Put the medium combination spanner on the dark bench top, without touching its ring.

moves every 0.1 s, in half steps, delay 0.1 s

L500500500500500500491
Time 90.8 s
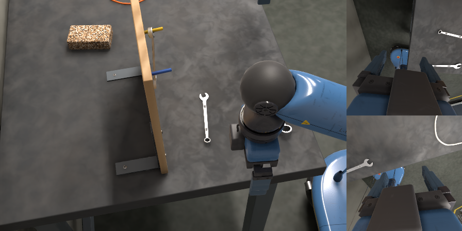C557 R539684458500600500497500600094e611651434 L522684339500600500497500600094e598645325

L496498508500500506500
L488496518498500516482
L481492531499500526500
L473488541499500534492
L471488549499500538500
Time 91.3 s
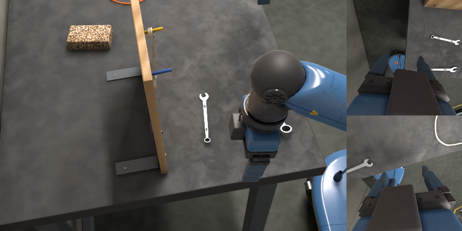C557 R539684458500600500497500600094e611651434 L518683344486599499497500600069e601646326

L469486551497498538491
L471486551497498538500
L469486551499500538491
L471486551499500538500
L471482553499500540491
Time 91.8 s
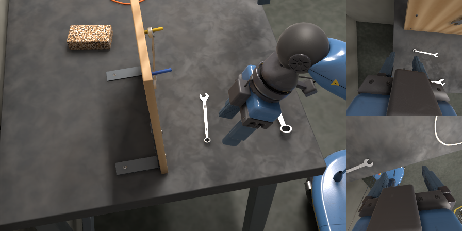C557 R539684458500600500497500600094e611651434 L510679358452588497496501600050e609649329

L473484553497500540500
L473484553497500538491
L471482551499500538500
L471482549499500540500
L473484547497500540500
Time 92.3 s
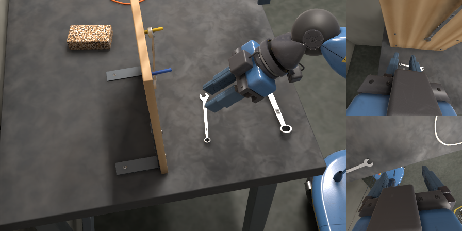C557 R539684458500600500497500600094e611651434 L502675372424564496495501600032e614650332

L475482545497500538500
L475480543499500538500
L475482543499500538500
L475484539499500538500
L475482535497500540500
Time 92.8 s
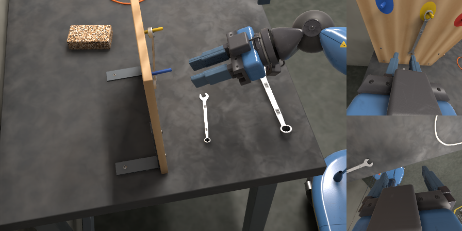C557 R539684458500600500497500600094e611651434 L494670385405529494494500600032e613649338

L477482533497500540500
L477484529499500538500
L481486521499500532500
L488488514499500522500
L496492508500500512500
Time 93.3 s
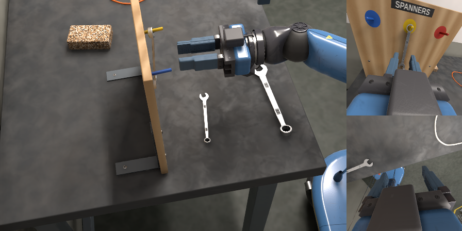C557 R539684458500600500497500600094e611651434 L489666392400500494494501600032e607645344

hold
hold
L500500498
hold
L494500498
L476506497
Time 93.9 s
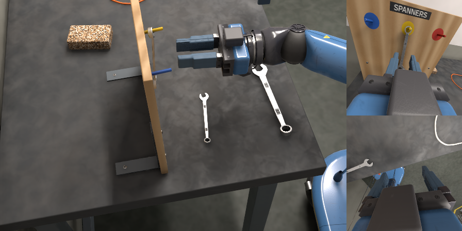C557 R539684458500600500497500600094e611651434 L489666392400497494494500600032e605644346

L458512493500500500489
L450512493
L454508495
L466504497
L482500498
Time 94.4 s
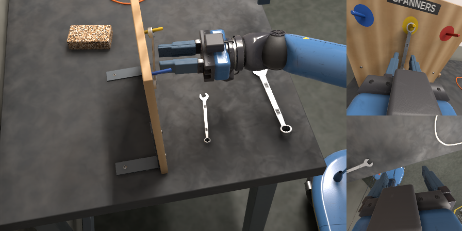C557 R539684458500600500497500600094e611651434 L479668391400496494494500600025e595638350

L494498500
hold
hold
L500500498500500500479
hold
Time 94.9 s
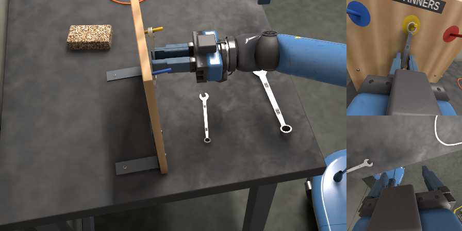C557 R539684458500600500497500600094e611651434 L476668391400497494494500600021e593635351

hold
hold
hold
L500500500
hold
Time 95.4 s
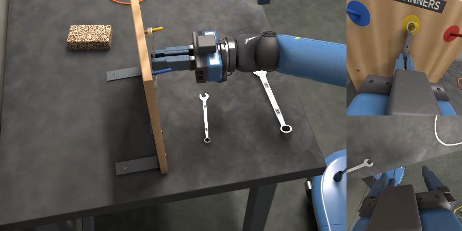C557 R539684458500600500497500600094e611651434 L476668391400497494494500600009e592635351

hold
L506496500
L512494502
L524492503
L534494505
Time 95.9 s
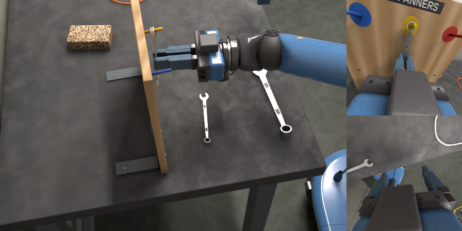C557 R539684458500600500497500600094e611651434 L478667391400497494494500600009e594637351

R502498500 L542494507
L540494507
L526498505
hold
hold
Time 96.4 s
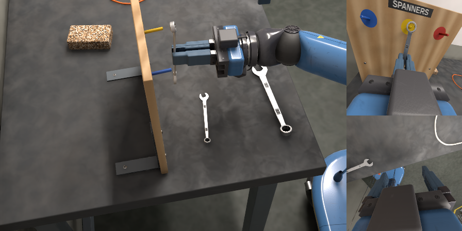C557 R539684458500600500497500600094e611651434 L487667393400497494494500600009e603642347

hold
L508500498494496496500
L516502498486492490500
L524506497480490483500
L528510495477488479500
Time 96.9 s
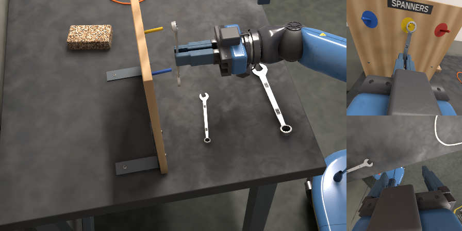C557 R539684458500600500497500600094e611651434 L489668392401503489489510599009e605643347

L528514493475490477500
L528518493475492475500
L528520491477494471500
L526520489477496471500
L526520489479500471500
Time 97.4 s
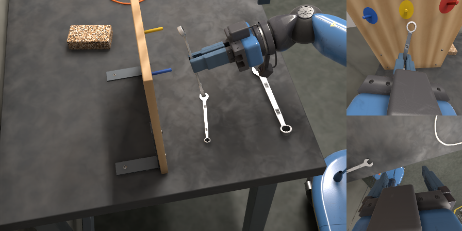C557 R539684458500600500497500600094e611651434 L497673390405524479489535593009e608645347

L528522487479502471500
L526524487481506468500
L524524489481508468500
L524526489481508470500
L524526489483510470500
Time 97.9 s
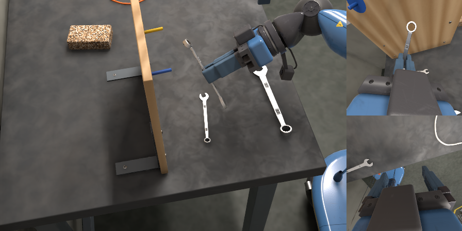C557 R539684458500600500497500600094e611651434 L504680387414547478507553585009e611647344

L522526489485512468500
L522526489485514468500
L520526489485516470500
L520526491487518470500
L520526491489518470500
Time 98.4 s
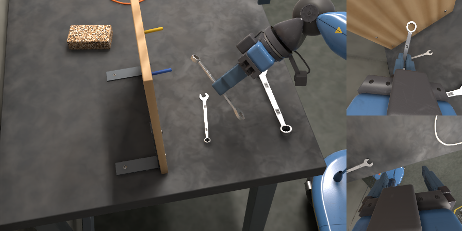C557 R539684458500600500497500600094e611651434 L509686384426565481531558575009e611647342

L520526491489518470500
L518526492489520470500
L518526494491522472500
L516524494493522472500
L516524494493522472500
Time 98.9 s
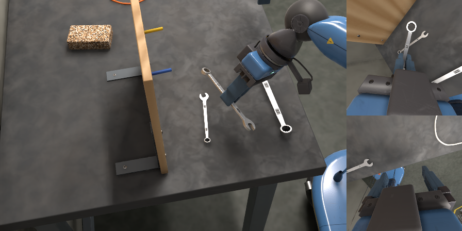C557 R539684458500600500497500600094e611651434 L514694382443581486560552561009e610647340

L516524494495524472500
L514526496497524472500
L514524496497524474500
L514522498499524474500
L512522498499524472500
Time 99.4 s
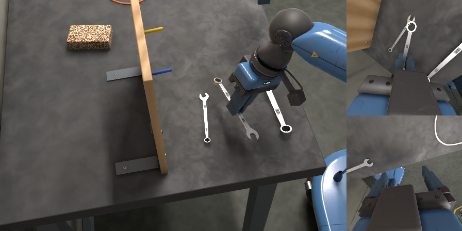C557 R539684458500600500497500600094e611651434 L518701381466594494585533540009e605646340

L510522498501526472500
L512522498501524474500
L512520500501524474500
L510524498501522470500
L508526498501516470500
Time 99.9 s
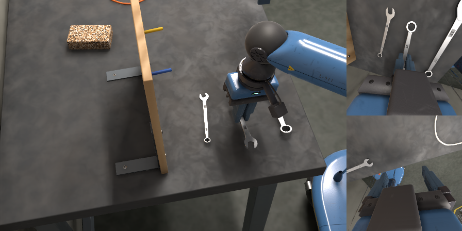C557 R539684458500600500497500600094e611651434 L521708380492600500598508519009e595641342

L506526500500508482500
L504524500
L502516500
L502508500
L500504500
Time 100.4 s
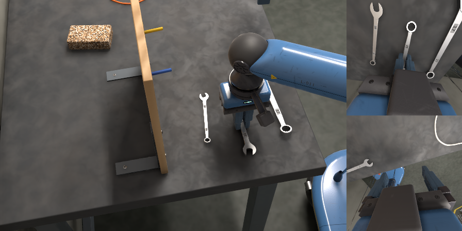C557 R539684458500600500497500600094e611651434 L522714380500600500599500515009e591638343

hold
hold
L500502498498500498515
hold
L502502498498500500500
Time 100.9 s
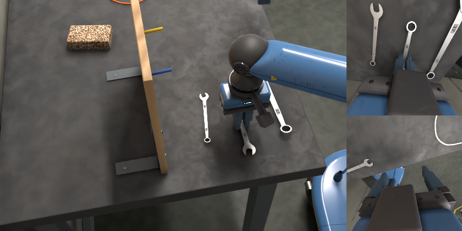C557 R539684458500600500497500600094e611651434 L522714380500600501599500515009e591638343

hold
hold
hold
L500500500
hold
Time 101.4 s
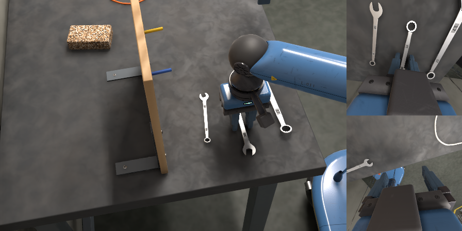C557 R539684458500600500497500600094e611651434 L522714380500600500599500515024e591638343

L500498500500500500516
L500482500
L500462500500500500512
L500436500
L500416502
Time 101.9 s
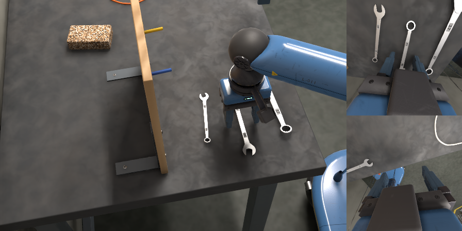C557 R539684458500600500497500600094e611651434 L522706380500600500599500515050e592639342

L500410502
L500422500
L500454500
L500484500
hold
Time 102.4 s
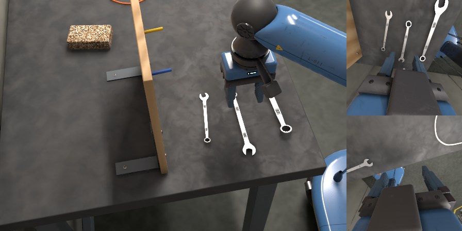C557 R539684458500600500497500600094e611651434 L522690380500600500599500515050e592639342

hold
hold
hold
hold
hold
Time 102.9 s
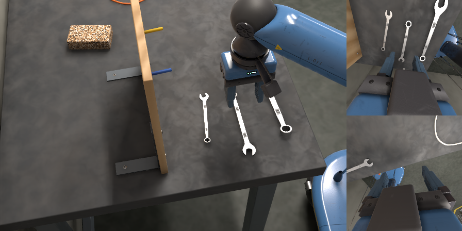C557 R539684458500600500497500600094e611651434 L522690380500600500599500515050e592639342

hold
hold
hold
hold
hold
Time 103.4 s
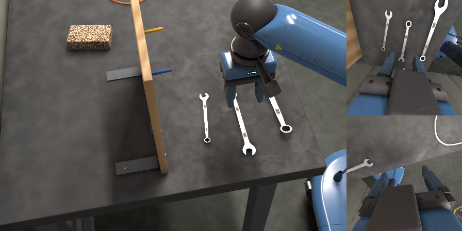C557 R539684458500600500497500600094e611651434 L522690380500600500599500515050e592639342

done
